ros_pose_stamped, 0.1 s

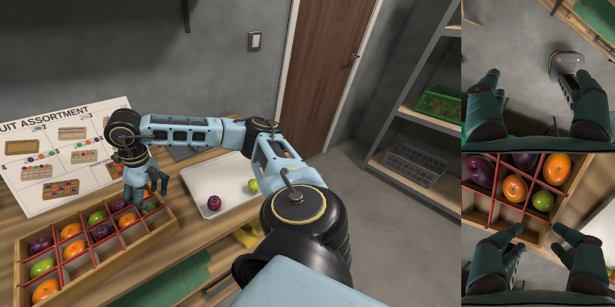R 454 -288 126, 0 1 -100, 4 -100 -1, 43, tips 19 -30 131, 19 30 131, -19 30 131, -19 -30 131. L 321 384 297, 0 0 -100, 0 -100 0, 112, tips 19 66 131, 19 -66 131, -19 -66 131, -19 66 131. Base. Head -62 38. Camera 93 -76 557, 37 -70 -61, -89 -46 0
right_pose: {position: {x: 0.4545, y: -0.2883, z: 0.1261}, orientation: {x: -1.000, y: -0.020, z: -0.001, w: 0.003}}
right_gripper: {position: 0.0433}
right_thumb: {thumb_x: 0.0187, thumb_y: -0.0297, thumb_z: 0.1312}
right_index: {index_x: 0.0186, index_y: 0.0298, index_z: 0.1311}
right_middle: {middle_x: -0.0186, middle_y: 0.0297, middle_z: 0.1310}
right_ring: {ring_x: -0.0186, ring_y: -0.0300, ring_z: 0.1312}
left_pose: {position: {x: 0.3209, y: 0.3845, z: 0.2967}, orientation: {x: 1.000, y: 0.000, z: -0.001, w: 0.002}}
left_gripper: {position: 0.1117}
left_thumb: {thumb_x: 0.0186, thumb_y: 0.0661, thumb_z: 0.1310}
left_index: {index_x: 0.0186, index_y: -0.0661, index_z: 0.1311}
left_middle: {middle_x: -0.0186, middle_y: -0.0661, middle_z: 0.1311}
left_ring: {ring_x: -0.0186, ring_y: 0.0661, ring_z: 0.1310}
base: {forward: 0.0000, left: 0.0000, turn_left: 0.000}
head: {pan: -1.089, tilt: 0.660}

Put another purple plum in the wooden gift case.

right_pose: {position: {x: 0.4342, y: -0.3394, z: 0.1264}, orientation: {x: -0.995, y: 0.095, z: -0.002, w: 0.000}}
right_gripper: {position: 0.0434}
right_thumb: {thumb_x: 0.0187, thumb_y: -0.0298, thumb_z: 0.1312}
right_index: {index_x: 0.0186, index_y: 0.0299, index_z: 0.1311}
right_middle: {middle_x: -0.0186, middle_y: 0.0297, middle_z: 0.1309}
right_ring: {ring_x: -0.0186, ring_y: -0.0302, ring_z: 0.1312}
left_pose: {position: {x: 0.3208, y: 0.3845, z: 0.2966}, orientation: {x: 1.000, y: 0.000, z: -0.001, w: 0.001}}
head: {pan: -1.086, tilt: 0.660}
